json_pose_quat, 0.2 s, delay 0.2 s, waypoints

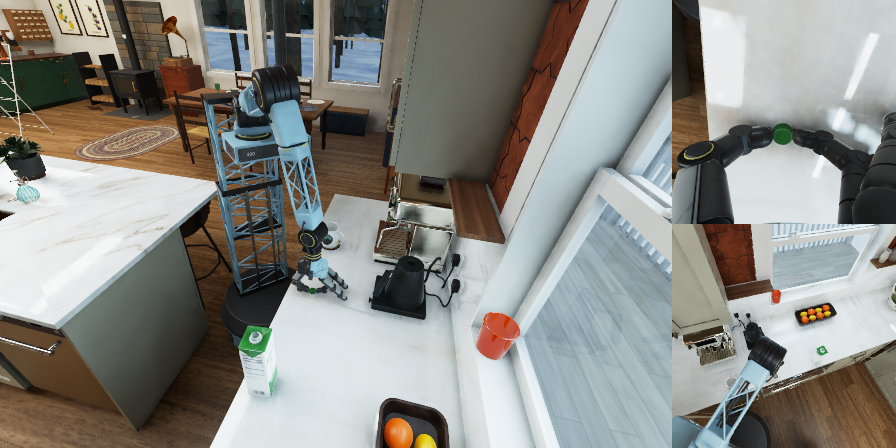R 659 -19 4, 1 -1 -100, 60 80 0, 23, tips 0 -26 158, 30 125 157, 0 21 160, -30 125 157. Camera 1398 -421 897, -69 46 -56, 53 85 4
{"arm": {"position": [0.659, -0.019, 0.004], "rotation": [0.004, 0.318, 0.948, -0.002], "gripper": 0.023, "thumb": [0.000, -0.026, 0.158], "index": [0.030, 0.125, 0.157], "middle": [0.000, 0.021, 0.160], "ring": [-0.030, 0.125, 0.157]}}

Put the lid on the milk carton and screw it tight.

{"arm": {"position": [0.659, -0.019, 0.003], "rotation": [-0.001, 0.323, 0.947, -0.001], "gripper": 0.009, "thumb": [0.000, -0.023, 0.157], "index": [0.030, 0.114, 0.165], "middle": [0.000, 0.015, 0.158], "ring": [-0.030, 0.115, 0.165]}}
